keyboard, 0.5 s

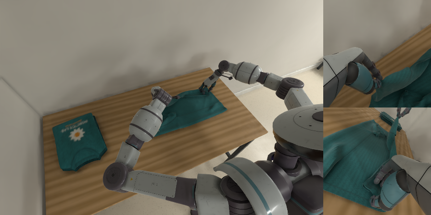R 413 1056 956, 0 100 0, -93 0 -37, 36, tips 22 30 153, 30 86 155, 6 86 154. L -5 906 726, -5 99 13, 33 14 -93, 0, tips 22 -55 151, 31 -69 156, 6 -62 154. Base. Camera 1080, 2 81 59, 100 -3 0

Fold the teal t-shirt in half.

L> d9 f15 s29 q3
